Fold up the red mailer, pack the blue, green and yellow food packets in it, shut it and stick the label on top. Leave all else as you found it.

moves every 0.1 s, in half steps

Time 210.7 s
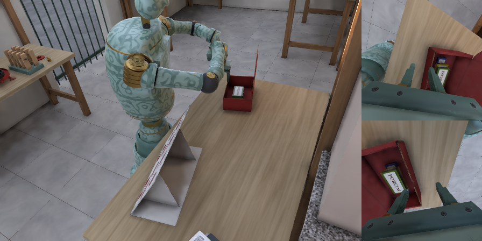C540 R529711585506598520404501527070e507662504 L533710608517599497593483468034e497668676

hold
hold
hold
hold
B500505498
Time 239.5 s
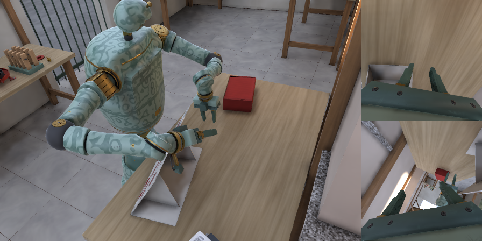C540 R498661417569544558431563535087e389630400 L507710496509599495589490457040e519672567

R474512387485514491500
R474514389485514491494
R472522389485514491500
R470528393487514489495
R468540400487514489500
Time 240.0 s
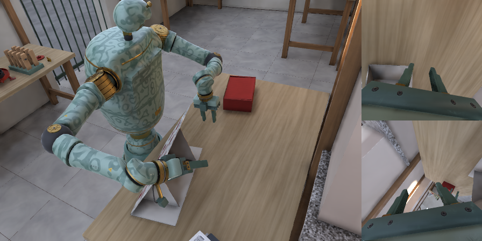C540 R491666388579544543441573534071e384635401 L507710496509599495589490457040e519672567

R465550404487516489495
R459562412487516489500
R454570420487516489494
R444580435489516487500
R437586453489516487495
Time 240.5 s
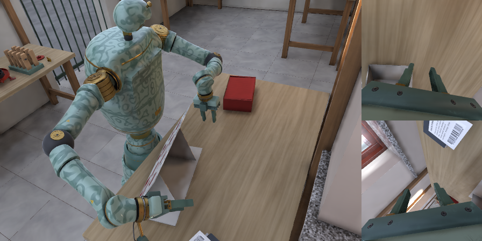C540 R479683365589538527455583533060e383641401 L508710496509599495589490457040e519672567

R441594475489518487500
R452598499489518487495
R471600524491516486500
R486598537491516488500
R496560528496512492500
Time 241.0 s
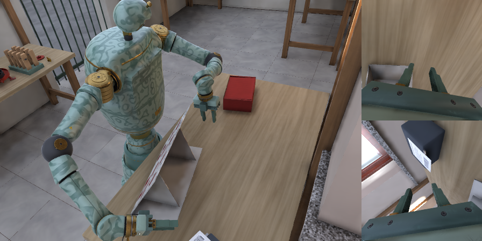C540 R469710366595528510470590532050e379647402 L507710496509599495589490457040e519672567

R499522512
hold
hold
hold
hold
R500496500
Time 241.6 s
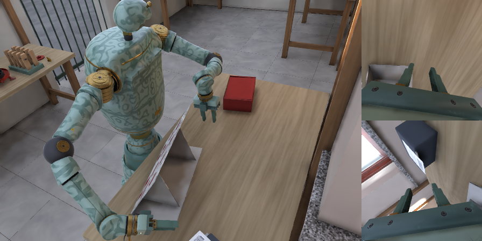C540 R468713368596527508472590532050e379648402 L507710496509599495589490457040e519672567

R502496500
hold
hold
hold
R513514489498498500500e536508492
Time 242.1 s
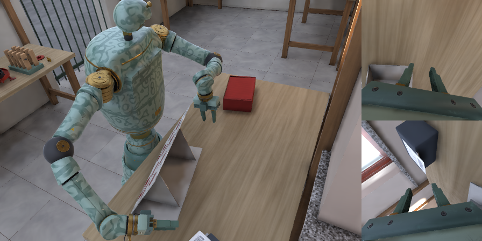C540 R469713367596527508472590532050e379648402 L507710496509599495589490457040e519672567

R527532478498496500500e562528491
R533532474500496500500
R527528478
R527514480
R527506480500500500496
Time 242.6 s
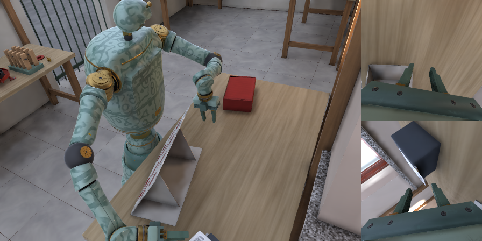C540 R477719361596527510471591531050e394656401 L507710496509599495589490457040e519672567

R525500481
R521500485
R514500491
hold
hold
R498498500498500500460
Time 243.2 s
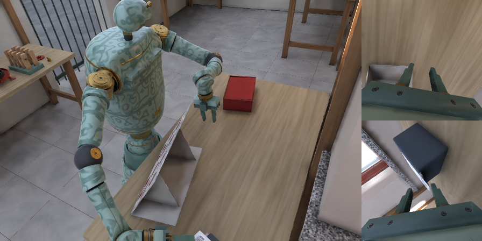C540 R481720358596527510471590531046e400659402 L507710496509599495589490457040e519672567

R498498500498500500460
R500498500500500500460
R500498500500500500483
hold
hold
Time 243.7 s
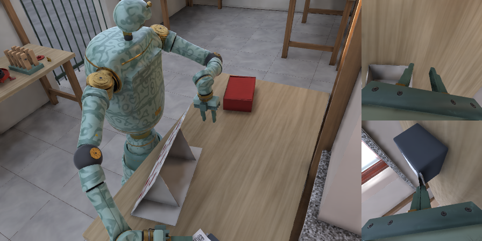C540 R481720358596528510471591531000e400659402 L507710496509599495589490457040e519672567

hold
hold
hold
hold
R494488506
R489474513
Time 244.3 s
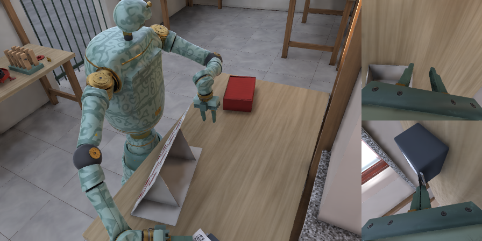C540 R481719359596527510471591531000e399658401 L508710496509599495589490457040e519672567

R481464517500500500500
R481456519
R479450523
R477442525
R474432530
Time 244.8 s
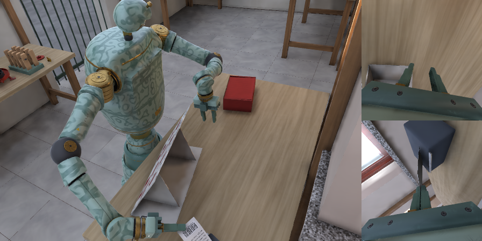C540 R475707364596527510471591531000e384647401 L508710496509599495589490457040e519672567

R474432530
R483456519
R494484506
hold
hold
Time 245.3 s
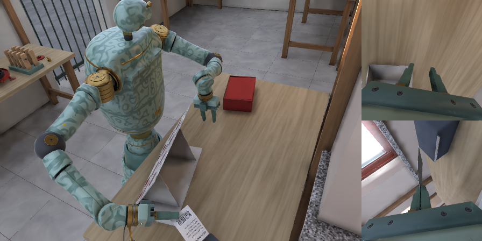C540 R472698368596527510471591531000e374644404 L508710496509599495589490457040e519672567

hold
hold
hold
R498500500
hold
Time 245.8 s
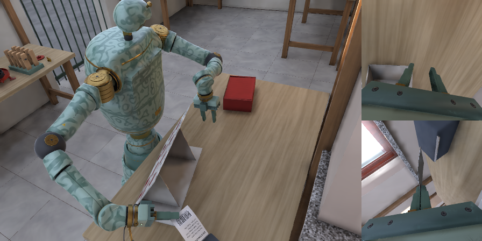C540 R472698368596527510471591531000e374644404 L508710496509599495589490457040e519672567

hold
hold
R500460502
R500420502
R498402500
R498402500
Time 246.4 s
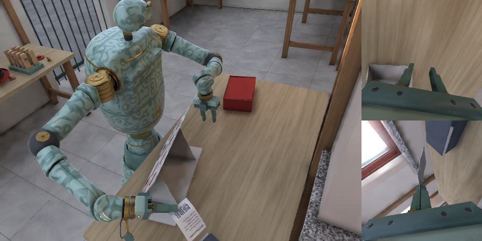C540 R472685368596527510471591531000e368642406 L507710496509599495589490457040e519672567

R500404500
R500406500
R500404502e486496507
R500410502e492498502
R500442500e498500500
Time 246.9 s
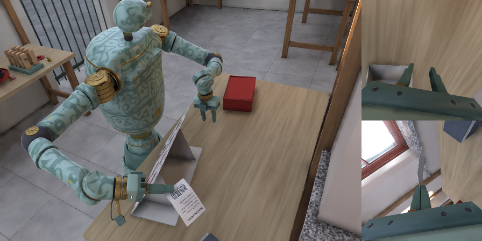C540 R471660368596527510471591531000e363640408 L507710496509599495589490457040e519672567

R500478500
hold
hold
hold
hold
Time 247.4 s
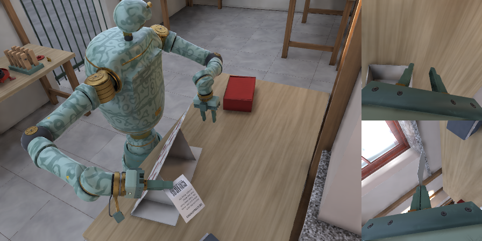C540 R472657368596527510471591531000e362640408 L507710496509599495589490457040e519672567

B496505500
B488513500
B479521500
B472528499
B467534499
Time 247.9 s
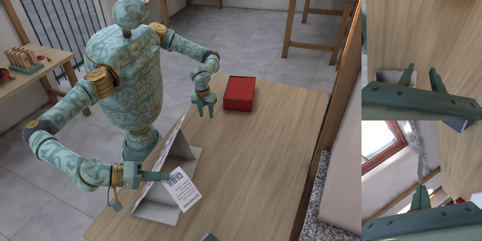C540 R468657378596527510471591531000e359640419 L504710507509599495589490456040e516672578

B463538499
R500498502 B462539500
B463538499
B466535499
B471530499
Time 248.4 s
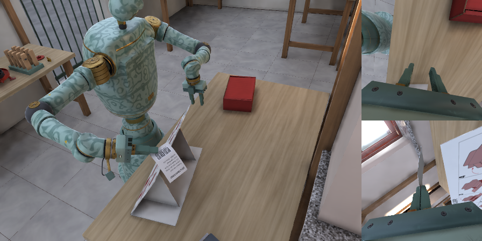C540 R458657405596527509471591531000e349640445 L495710533509599495589490456040e507672604

B478523500
B487514500
B494506500
hold
hold
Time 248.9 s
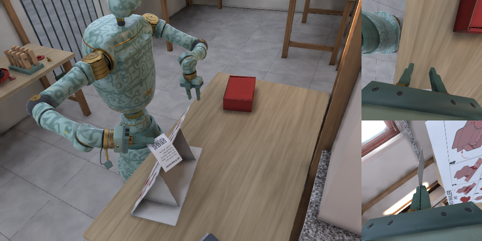C540 R455657413596527509471591531000e346640454 L492710542509599495589490456040e504672613

hold
hold
hold
hold
R525488545 L541498526498498502494
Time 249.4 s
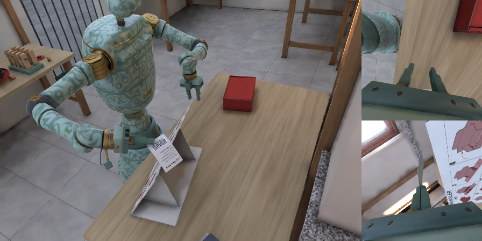C540 R455657413596527509471591531000e346640454 L492710542509599495589490456040e504672613

R551476591 L585498551494496504489
R565470617498498500500 L606500564492494506500e507516582
R564472615498494500500 L606500564494494506494e502514572
R562480607500492500500 L601498560494494506500e499508562
R564486609500488498500 L603496560494494504494e499502554
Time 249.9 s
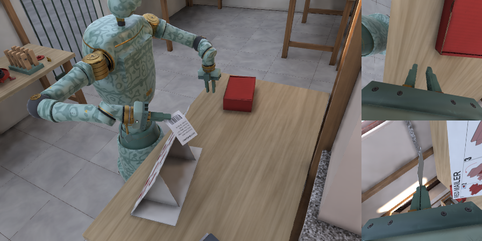C540 R471651440595527512470591529000e349639453 L517709556503599490592493461023e506674631

R566490613498488498500 L604498562494494504500e498498544
R566494613498488500500 L603500560494494504495e500496532
R566498613500488498500 L605498560494492506500e501494522
R566502611500488498500 L603498560494492506496
R564504611500488498500 L601498560496494504500
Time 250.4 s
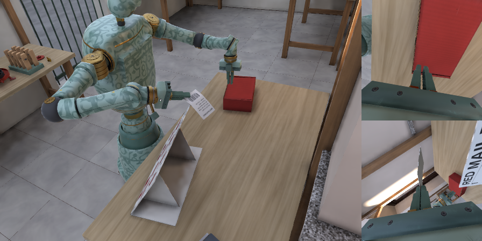C540 R489650470594526523468592524000e366640447 L545709573498599485594497467006e506673639

R564508611498488498500 L604498562496494504493
R564512611498488498500e602514492 L605496560494494504500
R566514609498488498500e608520500 L599498557494494504500
R564514609500488498500e611528510 L566498536
R562518609500488498500e609538520 L531498516500498500500
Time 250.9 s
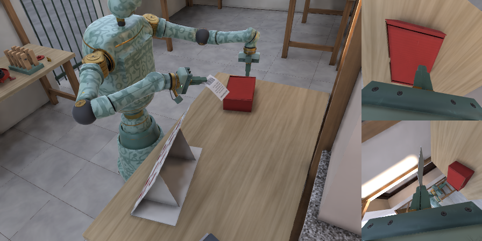C540 R507654500591525534467592519000e394645446 L570709587493598480596501471000e510665632

R560524609498488496500e608552532 L508496506
R560528609498490496500
R558536609500490496500 L500500500
R556540605500488498500e590566561
R554546603498488498500e582562568
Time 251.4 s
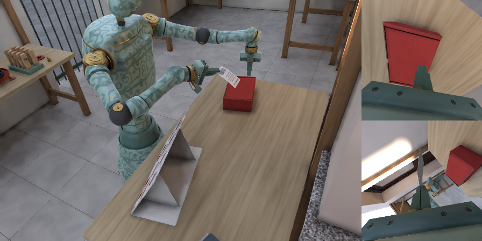C540 R523662529587523543468593515000e421660458 L571709588494598480596500471000e510663631

R554554603498490496500e572566578
R550560603498490496500e561564583
R546566602498488496500e551564587
R541570598498488496500e541562590
R539576596500490496500e531564596
